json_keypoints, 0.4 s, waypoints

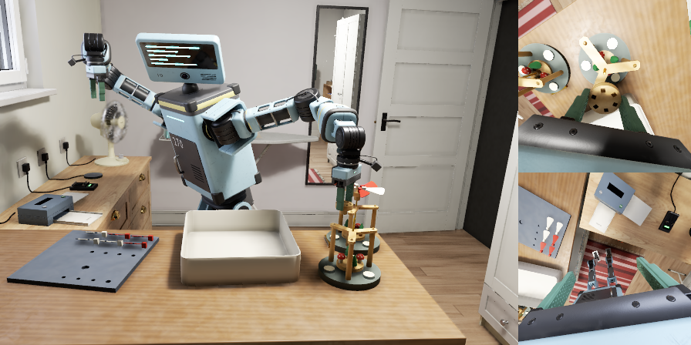R 412 -132 490, 0 0 -100, 0 -100 0, 110. L -65 788 236, 0 0 -100, 94 33 0, 52. Base. Camera 871 1632 666, -56 -78 -27, -82 58 3
{"right": {"points": [412.1, -132.1, 610.0, 411.8, -67.0, 490.1, 412.1, -197.0, 489.9]}, "left": {"points": [-64.7, 788.1, 356.2, -31.2, 800.2, 236.1, -98.9, 776.5, 236.2]}, "base": [0.0, 0.0, 0.000]}

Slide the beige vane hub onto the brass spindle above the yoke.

{"right": {"points": [411.8, -131.9, 610.1, 411.8, -66.8, 490.1, 411.8, -196.8, 490.0]}, "left": {"points": [-70.9, 799.2, 354.4, -42.3, 809.9, 234.4, -100.6, 789.5, 234.5]}, "base": [0.1, 0.0, 0.000]}
